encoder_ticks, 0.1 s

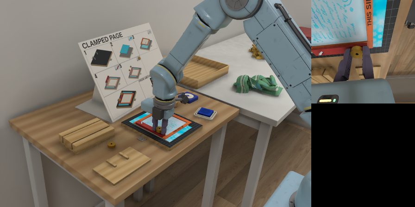R joints 1 41 2 106 -11 37 -104, 563 -2 841, 0 0 -100, -100 -9 0, 23. Torso joints 495. Camera 44 682 1383, 56 -69 -46, -76 -65 5
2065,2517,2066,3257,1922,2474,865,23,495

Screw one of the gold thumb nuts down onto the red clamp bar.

1982,2519,1963,3259,2045,2477,1106,0,495
